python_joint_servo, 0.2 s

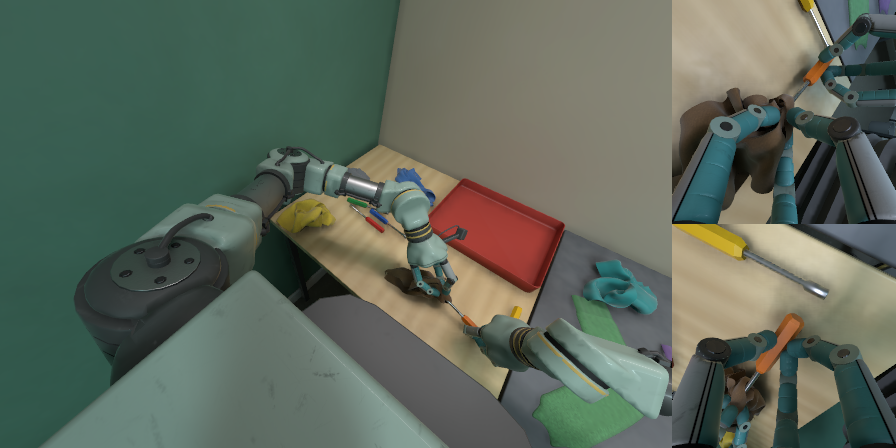R joints 84 38 -114 135 -158 83 95, 396 -122 39, 31 15 -94, -94 23 -27, 10, tips 0 -16 145, 5 9 143, -6 10 143. L joints 69 35 -88 105 -99 59 -56, 428 -2 67, -12 -66 -74, -14 -73 67, 9, tips 0 12 147, 12 -6 147, -11 -6 147. Torso joints 369. Base. Camera 85 49 598, 49 41 -77, 64 -77 0
right.servo_j([1.466, 0.671, -1.988, 2.352, -2.763, 1.452, 1.658])
right.gripper.move(0.010)
right.move_thumb(0.000, -0.016, 0.145)
right.move_index(0.005, 0.009, 0.143)
right.move_middle(-0.006, 0.010, 0.143)
left.servo_j([1.198, 0.618, -1.528, 1.841, -1.735, 1.024, -0.986])
left.gripper.move(0.009)
left.move_thumb(0.000, 0.012, 0.147)
left.move_index(0.012, -0.006, 0.147)
left.move_middle(-0.011, -0.006, 0.147)
torso.move(0.369)
base.move(0.000, 0.000, 0.000)

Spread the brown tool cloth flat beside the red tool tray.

right.servo_j([1.466, 0.672, -1.987, 2.352, -2.763, 1.452, 1.658])
right.gripper.move(0.000)
right.move_thumb(0.000, -0.002, 0.138)
right.move_index(-0.006, -0.003, 0.134)
right.move_middle(0.004, -0.002, 0.135)
left.servo_j([1.199, 0.628, -1.525, 1.840, -1.726, 1.029, -1.001])
left.gripper.move(0.000)
left.move_thumb(0.000, 0.006, 0.146)
left.move_index(0.006, -0.003, 0.146)
left.move_middle(-0.005, -0.003, 0.146)
